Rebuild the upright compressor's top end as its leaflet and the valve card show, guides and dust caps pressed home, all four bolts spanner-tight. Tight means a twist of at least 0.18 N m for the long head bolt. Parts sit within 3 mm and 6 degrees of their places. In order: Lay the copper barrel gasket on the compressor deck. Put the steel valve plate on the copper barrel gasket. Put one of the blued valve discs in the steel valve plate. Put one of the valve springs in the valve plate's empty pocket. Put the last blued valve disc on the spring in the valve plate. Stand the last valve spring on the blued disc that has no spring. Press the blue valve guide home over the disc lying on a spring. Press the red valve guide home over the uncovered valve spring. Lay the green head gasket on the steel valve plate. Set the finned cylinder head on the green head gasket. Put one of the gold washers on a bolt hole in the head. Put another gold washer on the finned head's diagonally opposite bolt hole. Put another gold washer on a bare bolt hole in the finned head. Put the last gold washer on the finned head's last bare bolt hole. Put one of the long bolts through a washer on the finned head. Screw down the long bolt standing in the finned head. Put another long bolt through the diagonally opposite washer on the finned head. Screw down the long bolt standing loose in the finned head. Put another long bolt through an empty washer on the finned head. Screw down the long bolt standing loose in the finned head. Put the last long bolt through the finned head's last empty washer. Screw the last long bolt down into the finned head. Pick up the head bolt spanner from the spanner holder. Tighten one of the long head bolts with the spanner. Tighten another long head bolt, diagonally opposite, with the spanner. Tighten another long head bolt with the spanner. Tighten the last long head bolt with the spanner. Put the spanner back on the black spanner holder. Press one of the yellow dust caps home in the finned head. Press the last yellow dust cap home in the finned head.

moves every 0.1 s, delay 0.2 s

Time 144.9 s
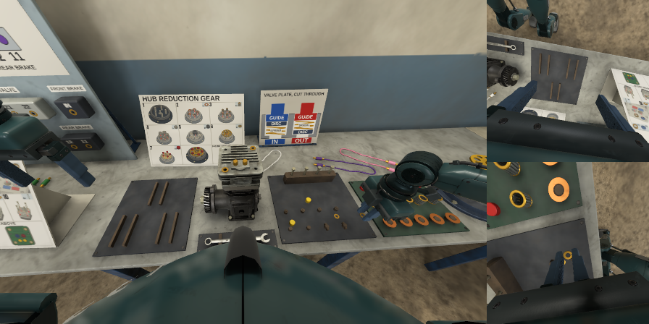C545 R590614311499600500506500400016e633541252 L410562298500600500400500500110e365535245 E500546

R457463504
R457465504
R457465504
R457464504
R456464504500500500500
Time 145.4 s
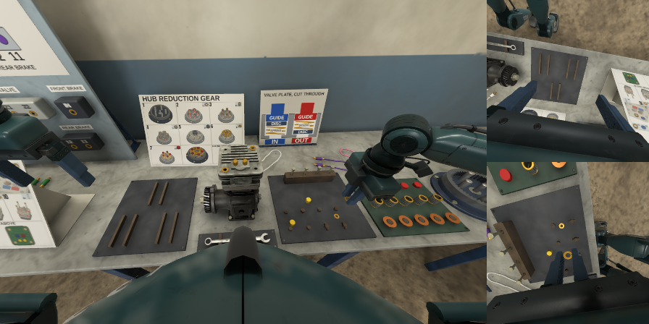C545 R567594313500600500506500400016e628538268 L410562298500600500400500500110e365535245 E500546

R457464504
R457465504e473481538
R457465504
R456465504
R455466504
